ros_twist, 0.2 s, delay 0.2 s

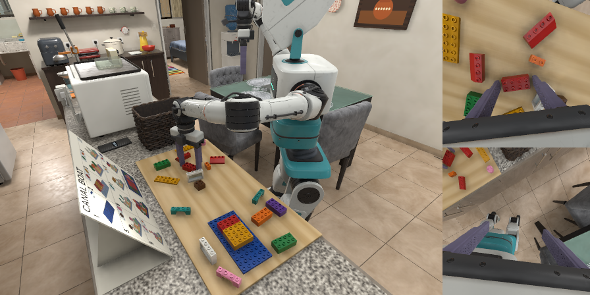R 275 -131 333, 0 0 -100, 0 -100 0, 128. L 482 240 30, 0 0 -100, -89 47 0, 77. Base. Camera 275 1017 601, 9 -85 -52, -100 -8 -3

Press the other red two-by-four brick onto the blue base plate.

right_twist: {linear: {x: 0.000, y: 0.000, z: 0.000}, angular: {x: 0.00, y: 0.00, z: 0.00}}
right_gripper: {position: 0.128}
left_twist: {linear: {x: 0.000, y: 0.000, z: 0.000}, angular: {x: 0.00, y: 0.00, z: 0.00}}
left_gripper: {position: 0.037}
cmd_vel: {linear: {x: 0.000, y: 0.000}, angular: {z: 0.00}}
